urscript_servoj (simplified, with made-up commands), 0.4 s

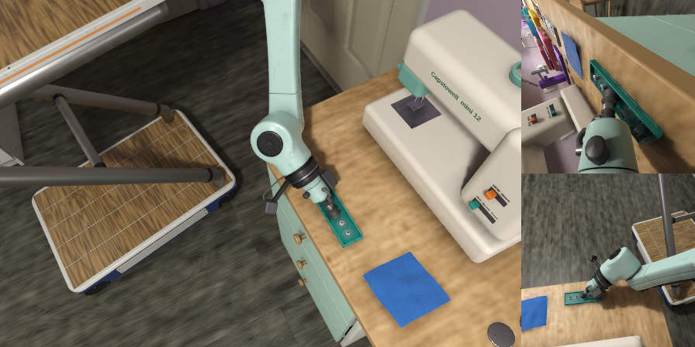R joints 52 90 -34 83 3 -36 -57, 363 -782 9, 8 -81 -59, -24 55 -80, 40. Camera 141 -964 688, 21 46 -86, 80 -59 -11
servoj([0.9042, 1.5754, -0.5972, 1.4439, 0.0514, -0.6344, -0.9976])
rq_move(0)

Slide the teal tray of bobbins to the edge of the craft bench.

servoj([0.9593, 1.6003, -0.6035, 1.3547, 0.0148, -0.6149, -0.9884])
